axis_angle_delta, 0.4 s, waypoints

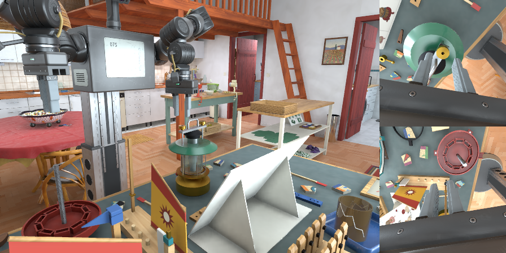R 478 -447 402, 0 0 -100, -99 -10 0, 15. L 511 -23 329, 0 0 -100, -97 -23 0, 35. Base. Camera 1078 -663 490, -62 75 -24, 77 64 0

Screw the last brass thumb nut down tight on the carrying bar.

right position: 0.0 -0.2 -0.1
left position: -0.3 -0.1 0.0; rotation: 0.00 0.00 1.00 56.1
base: 0.0 0.0 0.0
